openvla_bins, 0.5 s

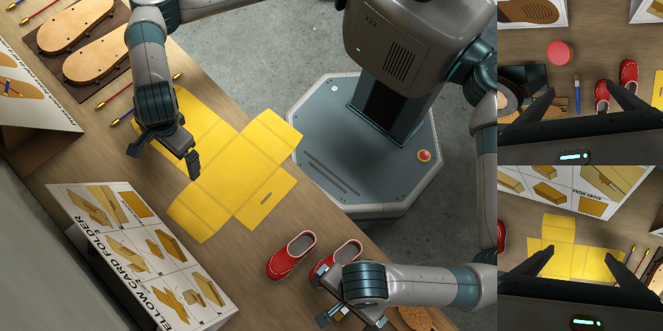R -171 -23 1352, 0 36 93, -74 -62 24, 128. L 199 298 1281, 0 36 93, -74 -62 24, 128. Base. Camera 1414, 1 -37 -93

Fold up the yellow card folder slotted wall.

130 127 127 128 128 128 255 130 128 128 128 128 128 255 128 128 128
